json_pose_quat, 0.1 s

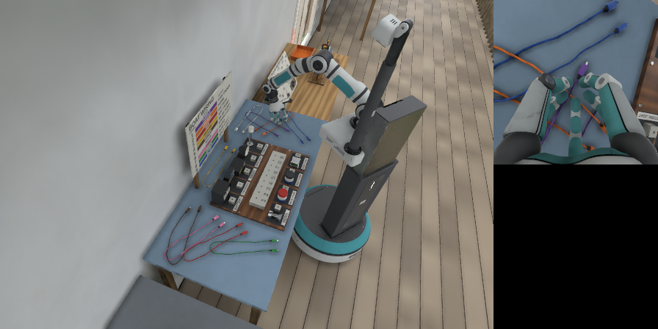R 497 220 854, -45 -21 -87, -11 98 -18, 27, tips 0 -21 147, 21 -7 147, 13 17 147, -13 18 146, -21 -7 147. Base. Camera -716 1235 2196, 56 -35 -76, -49 -87 4
{"arm": {"position": [0.497, 0.220, 0.854], "rotation": [0.234, 0.033, -0.966, 0.101], "gripper": 0.027, "thumb": [0.000, -0.021, 0.147], "index": [0.021, -0.007, 0.147], "middle": [0.013, 0.017, 0.147], "ring": [-0.013, 0.018, 0.146], "little": [-0.021, -0.007, 0.147]}, "base": [0.000, 0.000, 0.000]}

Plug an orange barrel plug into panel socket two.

{"arm": {"position": [0.497, 0.223, 0.847], "rotation": [0.243, 0.043, -0.965, 0.093], "thumb": [0.000, -0.020, 0.147], "index": [0.020, -0.006, 0.147], "middle": [0.012, 0.017, 0.147], "ring": [-0.012, 0.017, 0.147], "little": [-0.020, -0.007, 0.147]}}
